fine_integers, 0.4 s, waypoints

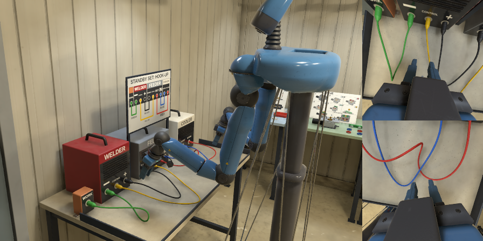R 407 -398 982, 33 9 -94, 26 -97 0, 31. L 522 271 1011, 43 -2 -90, -6 -100 -1, 31. Base. Camera -243 1452 1713, 42 -86 -29, -89 -45 3
40680,-39808,98230,-30185,-3958,-5377,3093,52189,27092,101135,30572,-922,6876,3105,0,0,0

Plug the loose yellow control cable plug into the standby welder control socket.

40720,-39812,98186,-30190,-3957,-5368,3093,51569,27192,101304,30571,-940,6788,3105,-8,-3,2
